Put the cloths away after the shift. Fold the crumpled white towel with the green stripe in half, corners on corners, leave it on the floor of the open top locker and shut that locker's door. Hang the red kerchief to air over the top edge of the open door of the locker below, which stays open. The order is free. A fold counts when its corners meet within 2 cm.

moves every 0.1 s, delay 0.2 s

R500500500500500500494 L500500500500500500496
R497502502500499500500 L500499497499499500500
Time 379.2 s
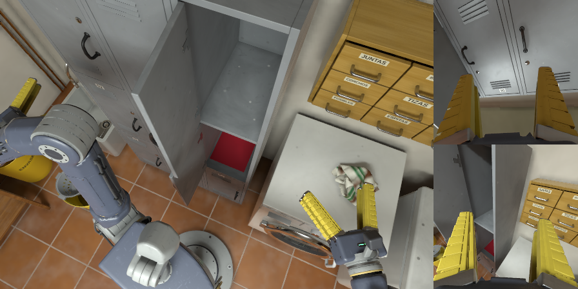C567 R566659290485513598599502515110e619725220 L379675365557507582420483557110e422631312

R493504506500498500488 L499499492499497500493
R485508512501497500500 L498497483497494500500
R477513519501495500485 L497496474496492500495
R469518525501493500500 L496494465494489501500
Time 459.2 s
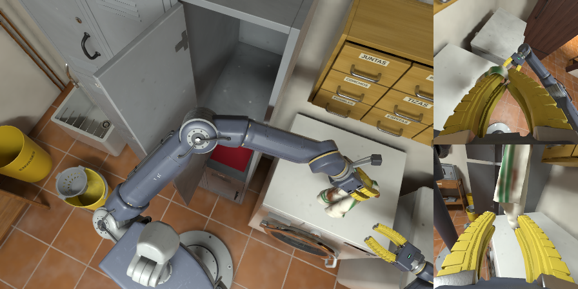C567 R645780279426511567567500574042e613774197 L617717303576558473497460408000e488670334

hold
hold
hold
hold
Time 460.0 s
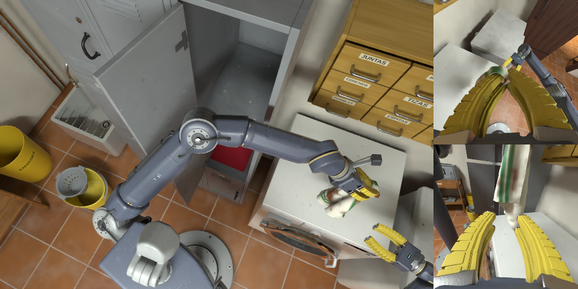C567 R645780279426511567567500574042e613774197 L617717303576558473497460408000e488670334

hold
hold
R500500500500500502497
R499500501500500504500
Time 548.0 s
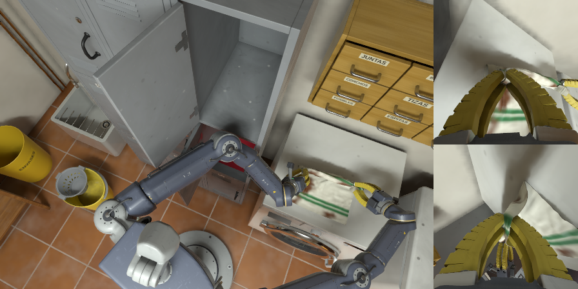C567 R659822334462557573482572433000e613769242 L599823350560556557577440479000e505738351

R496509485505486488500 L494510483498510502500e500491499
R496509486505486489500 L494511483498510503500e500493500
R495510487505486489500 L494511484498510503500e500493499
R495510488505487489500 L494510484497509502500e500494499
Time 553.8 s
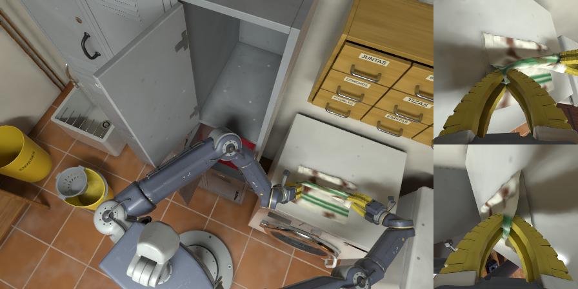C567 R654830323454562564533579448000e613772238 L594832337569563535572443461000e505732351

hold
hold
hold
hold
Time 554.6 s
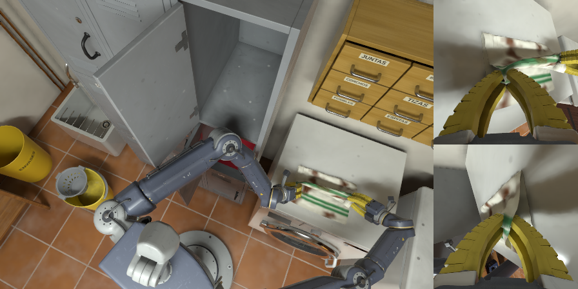C567 R654830323454562564533579448000e613772238 L594832337569563535572443461000e505732351

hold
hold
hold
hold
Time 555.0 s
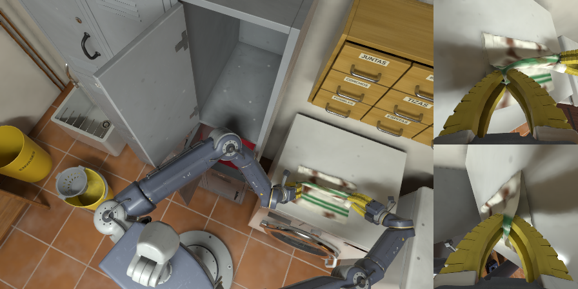C567 R654830323454562564533579448000e613772238 L594832337569563535572443461000e505732351

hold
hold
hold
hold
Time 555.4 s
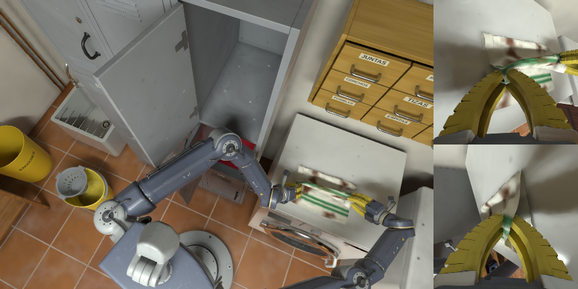C567 R654830323454562564533579448000e613772238 L594832337569563535572443461000e505732351

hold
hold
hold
L499500500
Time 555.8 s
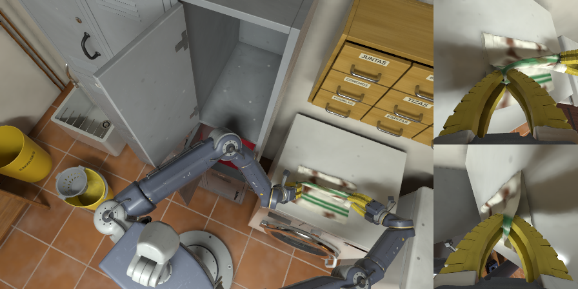C567 R654830323454562564533579448000e613772238 L594832337569563535572443461000e505732351

hold
hold
hold
hold
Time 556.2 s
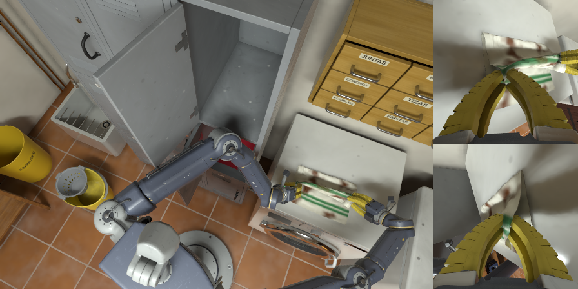C567 R654830323454562564533579448000e613772238 L594832337569563535572443461000e505732351

hold
hold
hold
hold
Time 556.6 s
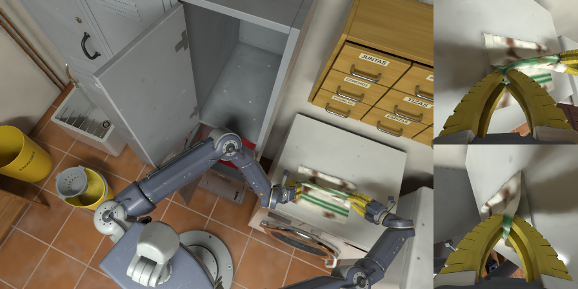C567 R654830323454562564533579448000e613772238 L594832337569563535572443461000e505732351

hold
hold
hold
hold
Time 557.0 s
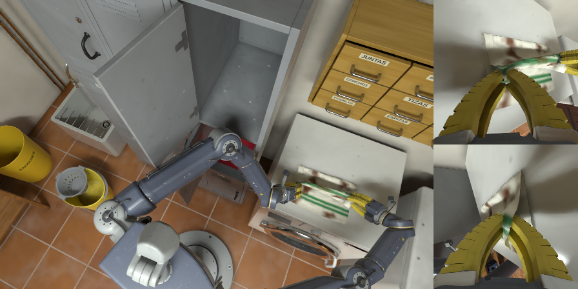C567 R654830323454562564533579448000e613772238 L594832337569563535572443461000e505732351

hold
hold
hold
hold
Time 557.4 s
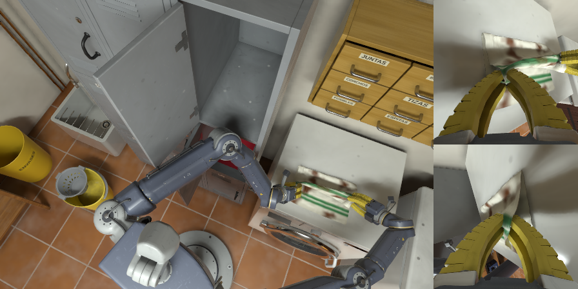C567 R654830323454562564533579448000e613772238 L594832337569563535572443461000e505732351

hold
hold
hold
R500501498501499500500 L499501498499501500500
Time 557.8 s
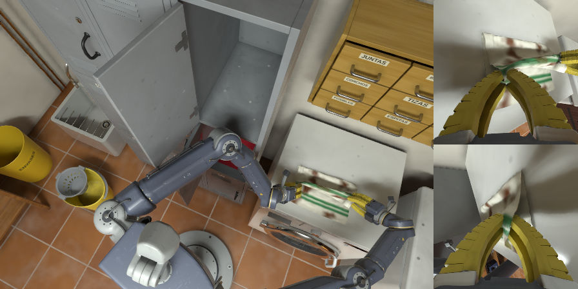C567 R654830323454562564533579448000e613772238 L594832337569563535572443461000e505732351

R499503496501498499500 L498502496
R498505492501497498500 L497503493498502501500
R497506489501496498500 L496503489498503502500e502495497
R496507488502495498500 L495504488498504502500e502493496
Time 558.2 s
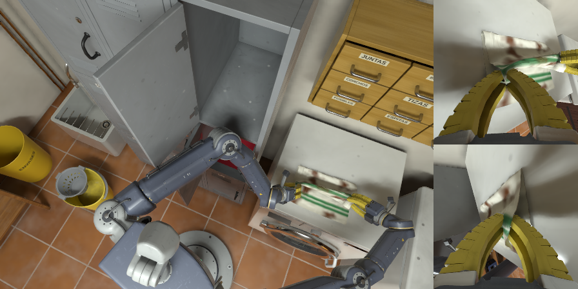C567 R654831322453562563536579450000e613772237 L593833335569564533572443460000e504733351

R495507488502494498500 L494504487497504502500e502494497
R495507487502494497500 L493505488497504503500e501495498
R495507487502494497500 L494505488497504503500e501495498
R496507487502495498500 L495505488497504502500e501496497
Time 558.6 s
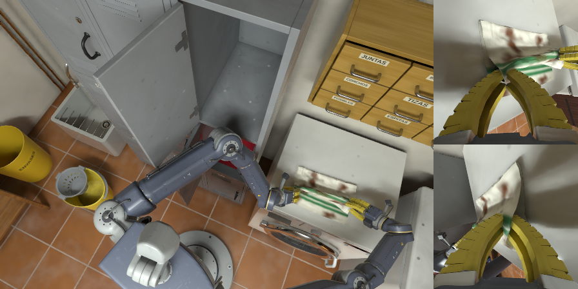C567 R652834317450562561542579455000e613773233 L591835330569568526571444458000e505730350

R496507489502495498500 L495504489498504502500
R497505491502496498500 L496502491499503502500
R498503494501497499500 L497501494499502501500
L499501497
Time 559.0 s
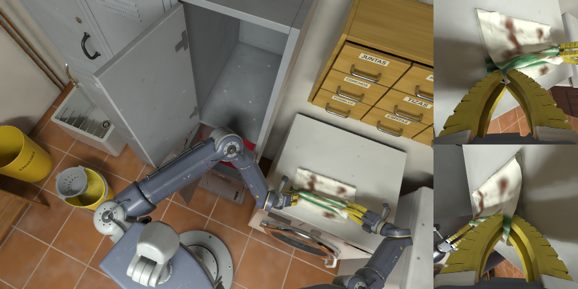C567 R650837312448561559548578461000e614775229 L589836325568570521571445456000e506729349

R499501500
hold
hold
hold
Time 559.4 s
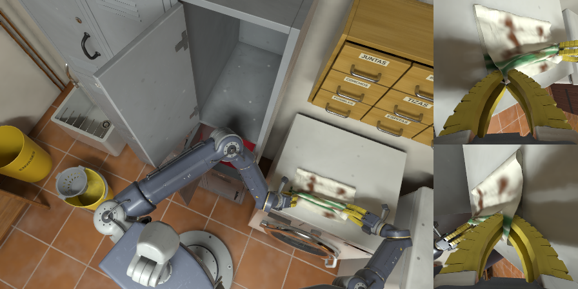C567 R649838311447561559549578461000e613775229 L588837325568571520570444456000e506729349

hold
hold
hold
hold
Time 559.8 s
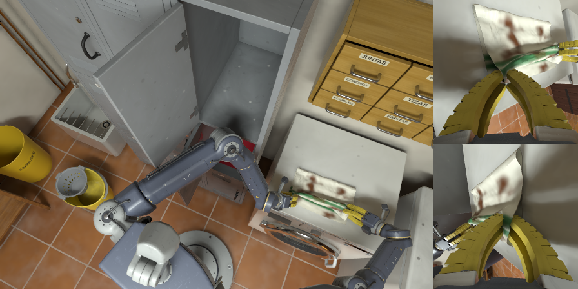C567 R649838311447561559549578461000e613775229 L588837325568571520570444456000e506729349

hold
hold
hold
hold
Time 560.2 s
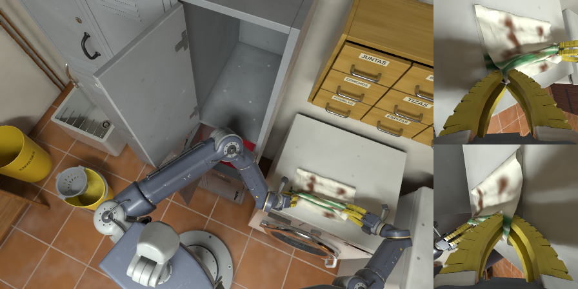C567 R649838311447561559549578461000e613775229 L588837325568571520570444456000e506729349

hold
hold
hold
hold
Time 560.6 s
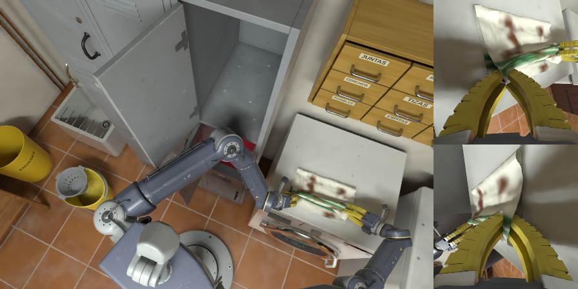C567 R649838311447561559549578461000e613775229 L588837325568571520570444456000e506729349

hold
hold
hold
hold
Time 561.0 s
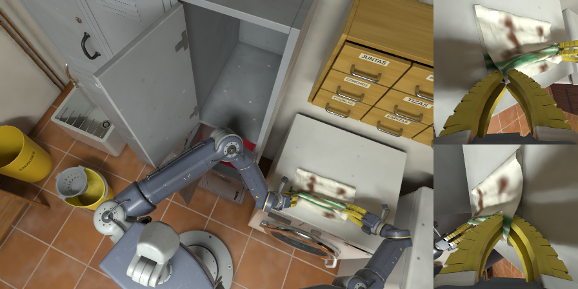C567 R649838311447561559548578461000e613775229 L588837325568571520570444456000e506729349

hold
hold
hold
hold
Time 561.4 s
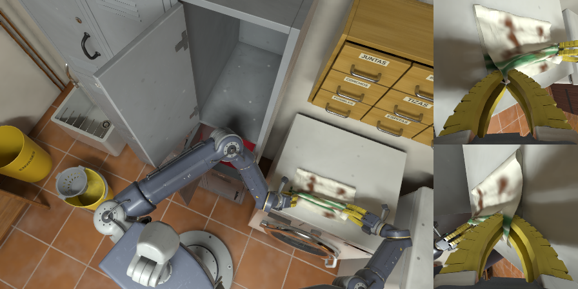C567 R649838311447561559549578461000e613775229 L588837325568571520570444456000e506729349

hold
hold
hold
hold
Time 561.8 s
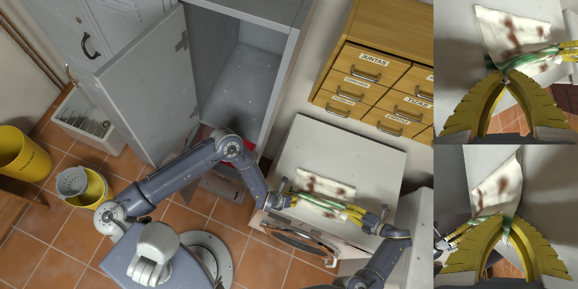C567 R649838311447561559548578461000e613775229 L588837325568571520570444456000e506729349

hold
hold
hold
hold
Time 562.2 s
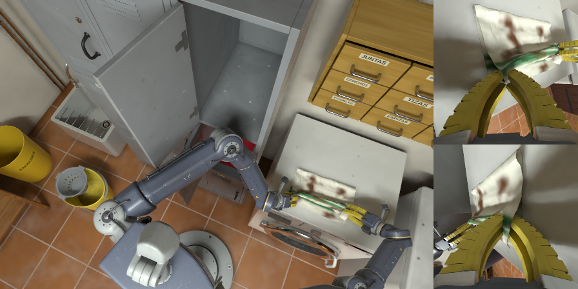C567 R649838311447561559549578461000e613775229 L588837325568571520570444456000e506729349

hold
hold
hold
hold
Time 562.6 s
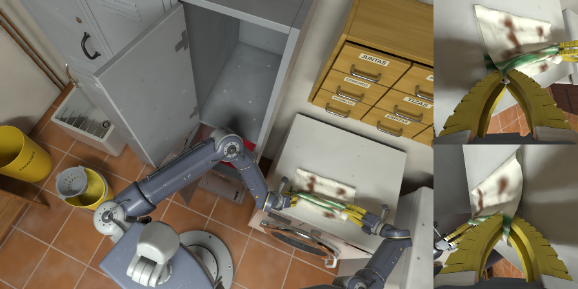C567 R649838311447561559548578461000e613775229 L588837325568571520570444456000e506729349

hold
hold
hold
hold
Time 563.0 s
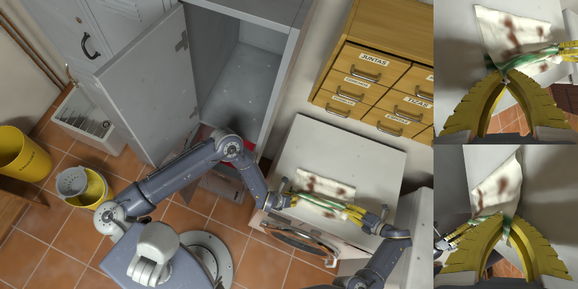C567 R649838311447561559548578461000e613775229 L588837325568571520570444456000e506729349

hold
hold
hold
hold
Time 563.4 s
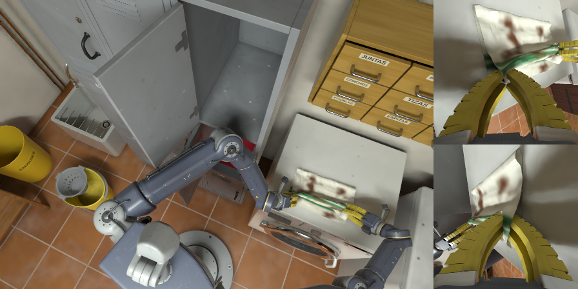C567 R649838311447561559548578461000e613775229 L588837325568571520570444456000e506729349

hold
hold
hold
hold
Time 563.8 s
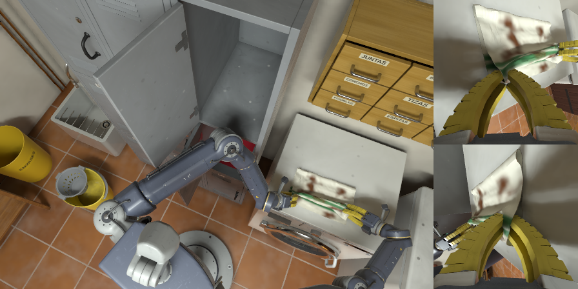C567 R649838311447561559548578461000e613775229 L588837325568571520570444456000e506729349

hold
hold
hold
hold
